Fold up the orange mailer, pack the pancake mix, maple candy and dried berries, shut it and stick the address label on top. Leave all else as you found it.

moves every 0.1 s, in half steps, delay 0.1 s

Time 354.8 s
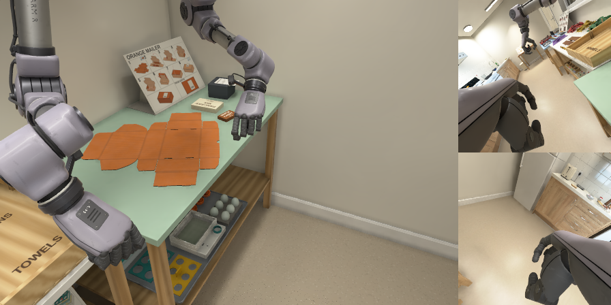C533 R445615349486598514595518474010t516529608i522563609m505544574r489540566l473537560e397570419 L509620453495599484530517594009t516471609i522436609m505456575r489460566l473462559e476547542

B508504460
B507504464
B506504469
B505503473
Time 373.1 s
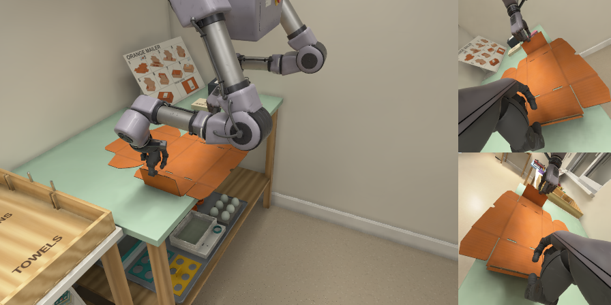C533 R490655555507600506428509431012t515527610i522564609m505544574r489540566l473537560e569584533 L442655465498600491483491402012t515473610i522436609m505456575r489460566l473462559e511592422

Rt499501501 L503506503t501497500
R500506500t499502501
Rt499504500 Lt501496500
Rt500504500 Lt501496500
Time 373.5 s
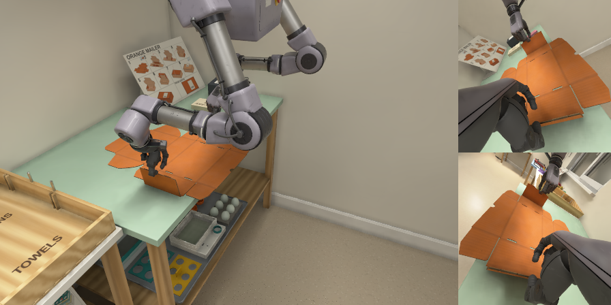C533 R490655555507600506428509431013t515526610i522564609m505544574r489540566l473537560e569584533 L442655465498600491483491402010t515472609i522436609m505456575r489460566l473462559e511592423

Rt500505500
Lt501497500
Rt500504500
hold
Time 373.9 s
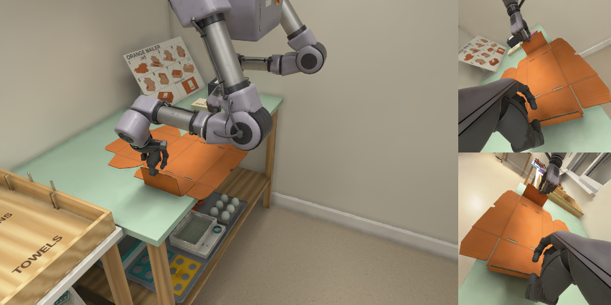C533 R491655555507600506428509431010t515529609i522564609m505544574r489540566l473537560e569584533 L442655465498600491483491402008t516469608i522436609m505456575r489460566l473462559e511592423

Rt500503499 Lt500499500
Lt500500501
Lt500501500
L500504500
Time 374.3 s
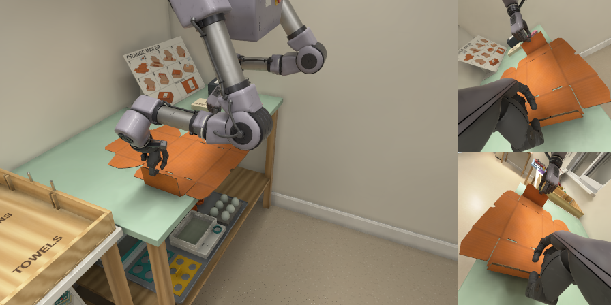C533 R490655555507600506428509431007t516531607i522564609m505544574r489540566l473537560e569584533 L442655465498600492483491402008t516469608i522436609m505456575r489460566l473462559e511592423

R505504512491500510500t499500501 L495504488513500498500
R513506528480498522500 L487506472528500495500
R522510536471498530500t499499501 L483510461542500492500t500500501
R522514538467500535500 L482512457548500491500t499501501
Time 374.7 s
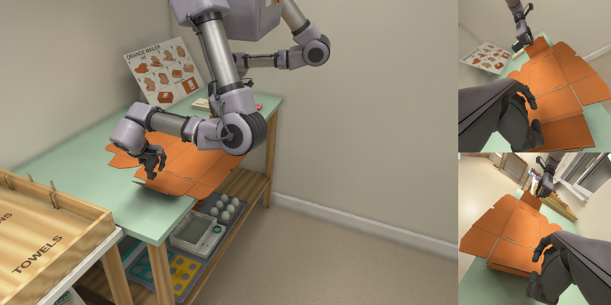C533 R493656559494600494429492430008t515531608i522564609m505544574r489540566l473537560e580578556 L441656461502600508482509402008t516470608i522436609m505456575r489460566l473462559e502586402

R522514538469502532500t500499500 L479512457544500493500
R524514542475502526500t500499500 L480514459537498495500
R520516541492502509500 L479514463513498498500
R515518540511500491500 L478516462487500502500
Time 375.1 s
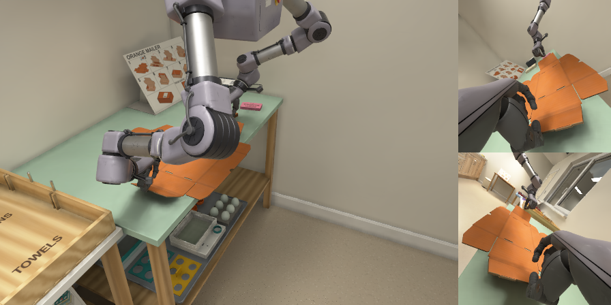C533 R496659566478595479431470434009t515530608i522564610m505544574r489540566l473537560e582568582 L436659454505595530484531406009t515471609i522436609m505456575r489460566l473463559e489577388

R503492532516500482500 L475492477476500503500
R485460526512502487500t501499500 L472462499480498504500
R446454522508506494500 L455456535489494504500
R410472514504510498500 L439472566496490502500
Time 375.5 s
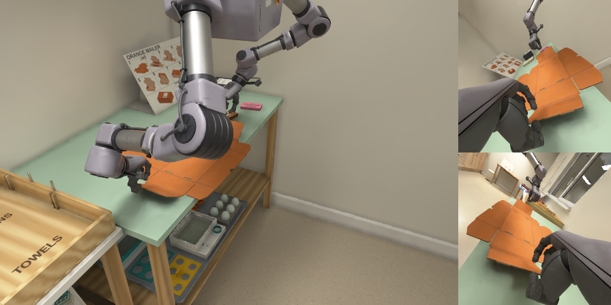C533 R493654572487598488428482433009t516529608i522564610m505544574r489540566l473537560e581566585 L430654453502598518485518403009t515471609i522436609m505456575r489460566l473463559e487577387

R387486510501512499500 L426484587500488500500
R383492511500512500500 L425490591500488500500
R383502511500510500500 L426500592500490500500
R387510510500510500500 L429512589500490500500
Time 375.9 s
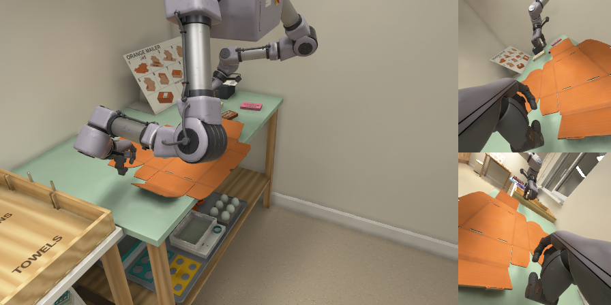C533 R469652575487598489423483439009t516529608i522564610m505544574r489540566l473537560e566586573 L415652471501598518493518402009t515471609i522436609m505456575r489460566l473463559e483594410

R386518508500508500500 L429520589499492501500
R386524508501508501500 L429524589499492501500
R397524510503506500500 L436522582500494500500
R412520505501506499500 L445520569500494500500
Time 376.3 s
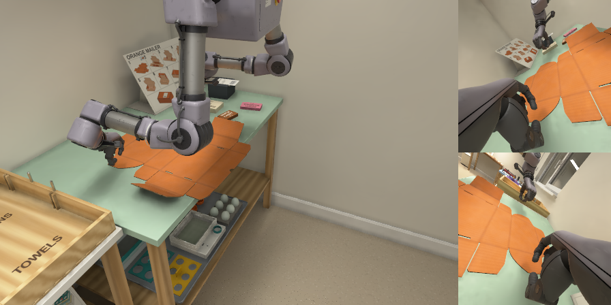C533 R446657577486599490420483443009t516529608i522564609m505544574r489540566l473537560e542599564 L400657490501598518498518402009t515471609i522436609m505456575r489460566l473463559e473602436

R438514504500504500500 L460514548
R458510503 L476510533
R479508503 L488506516
L495504506499498501500
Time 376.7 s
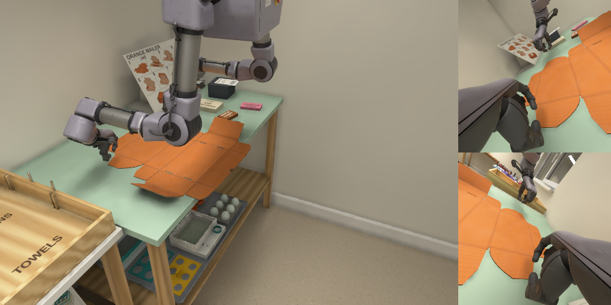C533 R436659578486599490419483444009t516529608i522564610m505544574r489540566l473537560e531602562 L394659497500598518500518402009t515471609i522436609m505456575r489460566l473463559e467602445

hold
R500500500
L500500500
hold
hold
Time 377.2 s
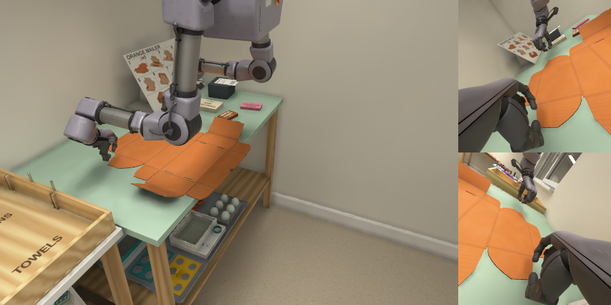C533 R436659577486599490419483444009t516529608i522564610m505544574r489540566l473537560e531602562 L393659497500599517500517401009t515471609i522436609m505456575r489460566l473463559e467602446

R499500501 L499500501
R496500502 L496500502 B498500499
R492500503 L493500502 B496501498
R488500505 L490500502 B493502498
R482500505 L487500502500498500500 B492502497
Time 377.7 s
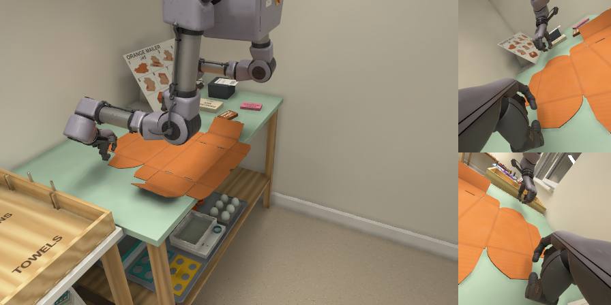C533 R436659578486599490418483445009t516529608i522564610m505544574r489540566l473537560e531602561 L393659498500599517500517401009t515471609i522436609m505456575r489460566l473463559e467602445

R479500506500498500500 L485500502 B490502497
R478500507 L482500505500498500500 B489502496
R474500509 L479500506500498500500 B487502495
R471500509500498500500 L478500504 B487503494
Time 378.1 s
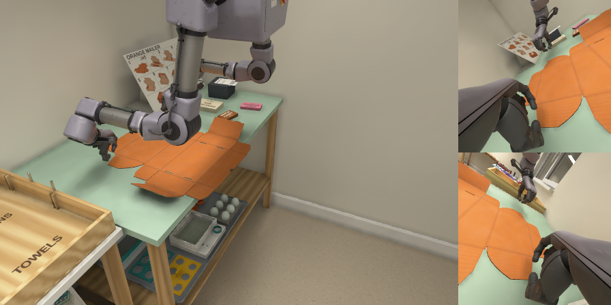C533 R436660577486599490418483445009t516529608i522564609m505544574r489540566l473537560e530602559 L393659497500599517500517401009t515471609i522436609m505456575r489460566l473463559e467602445

R468498512 L475500507500498500500 B486503494
R467498511500498500500 L472500507500496500500 B485503494
R467500511500498500500 L474500509 B484503494
R465500512500496500500 L474500509 B483504494
